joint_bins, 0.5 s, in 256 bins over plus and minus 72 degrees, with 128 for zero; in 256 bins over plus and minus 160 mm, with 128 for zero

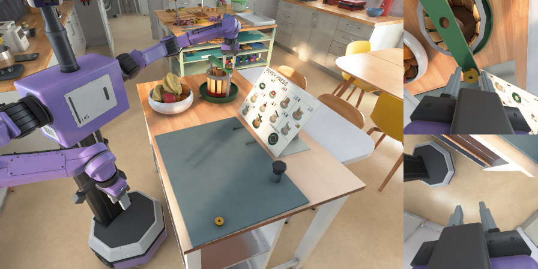R joints 118 59 58 119 -53 -87 -10, 441 -213 1033, 0 8 -100, 100 0 0, 38. L joints 142 86 54 59 -47 -133 132, 380 715 1145, 0 0 -100, 93 36 0, 41. Torso joints 829. Base. Camera 899 -448 1674, -40 66 -64, 86 51 -1

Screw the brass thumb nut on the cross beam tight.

128 128 128 128 128 128 128 103 128 128 128 129 128 127 129 3 128 128 128 128
